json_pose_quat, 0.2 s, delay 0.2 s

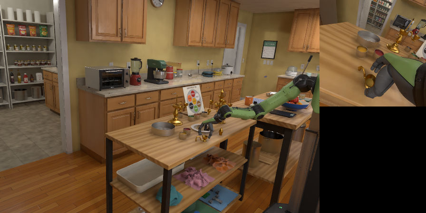R 560 -545 45, 22 2 -98, 7 -100 0, 59, tips 15 10 124, 24 84 125, 7 84 125, -10 40 66. Base. Camera 1784 397 640, -62 -74 -26, -77 64 5
{"arm": {"position": [0.560, -0.545, 0.045], "rotation": [0.006, -0.993, -0.036, -0.111], "gripper": 0.059, "thumb": [0.015, 0.010, 0.124], "index": [0.024, 0.084, 0.125], "middle": [0.007, 0.084, 0.125], "ring": [-0.010, 0.040, 0.066]}, "base": [0.000, 0.000, 0.000]}

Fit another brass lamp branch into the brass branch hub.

{"arm": {"position": [0.559, -0.545, 0.036], "rotation": [0.006, -0.993, -0.043, -0.113]}}
